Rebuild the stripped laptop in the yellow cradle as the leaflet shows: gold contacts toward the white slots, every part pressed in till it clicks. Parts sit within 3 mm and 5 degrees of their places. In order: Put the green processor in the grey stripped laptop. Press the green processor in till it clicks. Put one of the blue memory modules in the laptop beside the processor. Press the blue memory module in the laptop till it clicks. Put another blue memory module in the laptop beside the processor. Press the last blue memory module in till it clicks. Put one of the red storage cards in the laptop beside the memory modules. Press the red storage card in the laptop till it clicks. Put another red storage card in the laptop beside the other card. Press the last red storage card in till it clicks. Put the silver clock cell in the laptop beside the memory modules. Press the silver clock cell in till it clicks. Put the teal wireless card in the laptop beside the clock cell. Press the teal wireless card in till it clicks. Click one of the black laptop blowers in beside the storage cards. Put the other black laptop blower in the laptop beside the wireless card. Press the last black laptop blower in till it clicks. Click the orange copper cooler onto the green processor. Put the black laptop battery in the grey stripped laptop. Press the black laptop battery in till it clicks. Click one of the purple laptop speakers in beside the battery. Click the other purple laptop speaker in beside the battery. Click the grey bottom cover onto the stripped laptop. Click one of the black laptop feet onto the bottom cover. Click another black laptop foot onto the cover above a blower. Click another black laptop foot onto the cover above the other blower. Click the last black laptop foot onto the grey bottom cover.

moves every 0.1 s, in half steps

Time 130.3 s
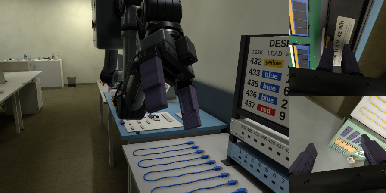C514 R514528323508574433561549562094e491552421 L456613655484599495405483474020e449552574

L498502501503500490500
L498506501507500473500
L500512497509500471500
L499514496505500487500
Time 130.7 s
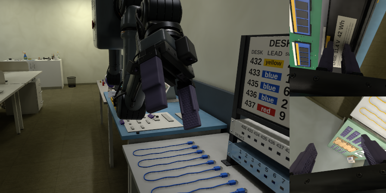C514 R514528323508574433561549562094e491552421 L456614655499600499404499473020e461554569

L497512500
L498514501
L500516500
L500518500
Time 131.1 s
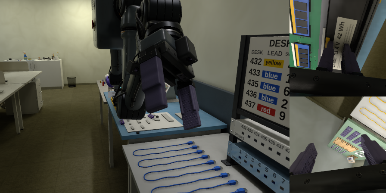C514 R514528323508574433561549562094e491552421 L456616655500600500404500473020e462553569

L500518500
hold
hold
L500502500
L500486500500500500515
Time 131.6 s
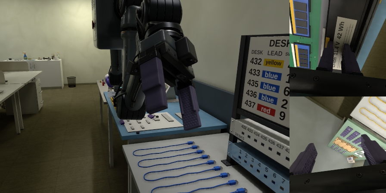C514 R514529323508574433561549562094e491552421 L456615655500600500404500474020e462554569

L501466502
L501456502
L500466500
L500480500
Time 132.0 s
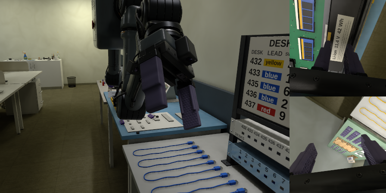C514 R514528323508574433561549562094e491552421 L456608655500600500404500473035e457554569

L500490500
L500496500
hold
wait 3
B497502500
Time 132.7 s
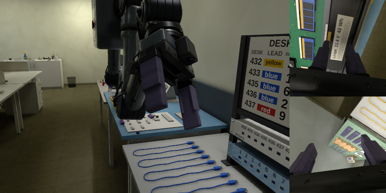C514 R514528323508574433561549562094e491552421 L456607655500600500404500473035e456553569

B490508500
B481515500
B472522500
B463529500
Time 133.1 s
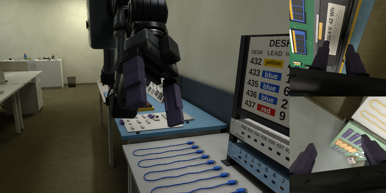C514 R505528327508574433561549562094e482552424 L448607659500600500404500473035e447553572

B457534500
B453537499
B451539499
B451538500
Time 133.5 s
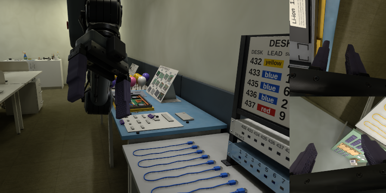C514 R481528337508574433561549562094e458552434 L424607669500600500404500474035e424553582

B453536500
B458533500
B465528500
B472522500
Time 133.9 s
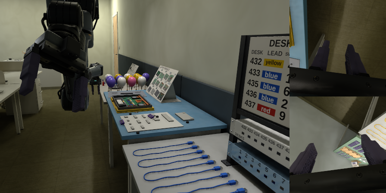C514 R458528346508574433561549562094e436552444 L401607678500600500404500474035e402553591

B481515500
B491507500
hold
hold
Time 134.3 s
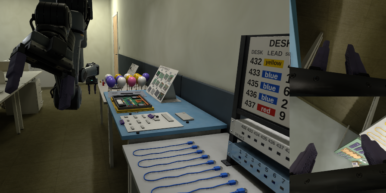C514 R452528348508574433561549562094e430552446 L395607681500600500404500474035e395553594

hold
hold
hold
hold
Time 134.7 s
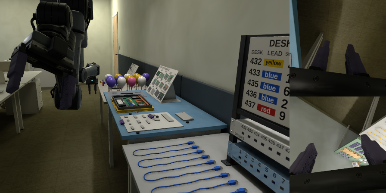C514 R453528348508574433561549562094e430552446 L396607680500600500404500474035e396553594

L504500492
L510500483
L525502455500500497500
L540502429
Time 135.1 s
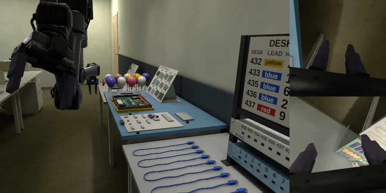C514 R453528348508574433561549562094e430552446 L398607676501600500404501474035e395554589

L553502406
L559502397
L561502393498500501500
L563500391
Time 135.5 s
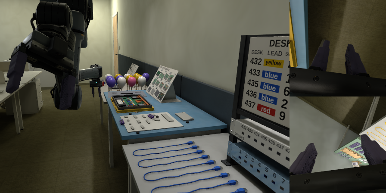C514 R453528348508574433561549562094e430552446 L411607654500600500404501474035e389552570

L563500391498498501500e438478448
L563502391e432476470
L564502393500500500500e432476487
L564500393
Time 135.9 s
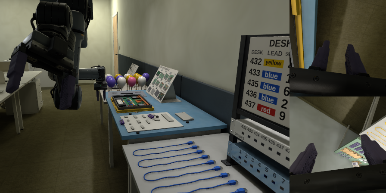C514 R453528348508574433561549562094e430552446 L424607630500600501404500473035e374547563

L563500391
L564500393
L566500394499500498500
L565500392
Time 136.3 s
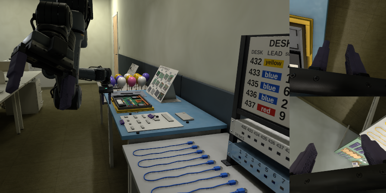C514 R453528348508574433561549562094e430552446 L438607605500600501404500473035e361544577

L564500390499500498500
L563500391499500496500
L564500393502500489500
L564500393505500479500
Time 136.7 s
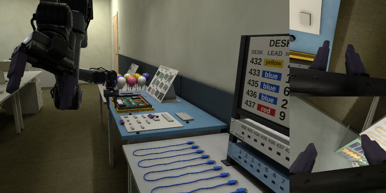C514 R453528348508574433561549562094e430552446 L452607581504600501404504472035e370546600

L563500399507500473500
L559502404508500467500
L548510426508500470500
L532520445505500477500
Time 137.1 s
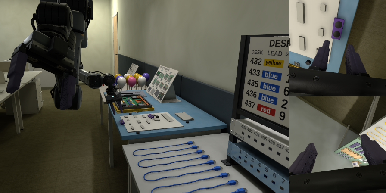C514 R453528348508574433561549562094e430552446 L464609560525596507407527473035e387550606

L515522470504500485500
L506518491
L504510502
hold
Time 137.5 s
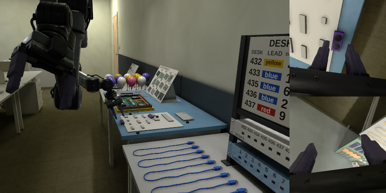C514 R453528348508574433561549562094e430552446 L466612556532594509409533474035e384551600

hold
hold
hold
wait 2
L503500500
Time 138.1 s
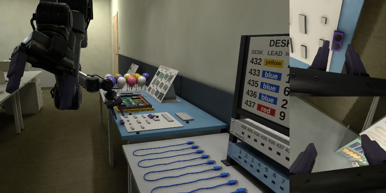C514 R453528348508574433561549562094e430552446 L466612556532594509409533474035e384551600

hold
hold
hold
L503504500
L504510502
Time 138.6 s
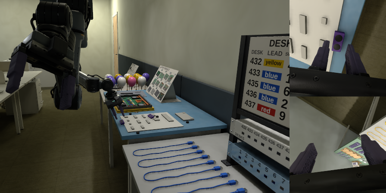C514 R453528348508574433561549562094e430552446 L466613556532594509409533474035e384551600

L507520503
L510528503
L510530503
L507526503
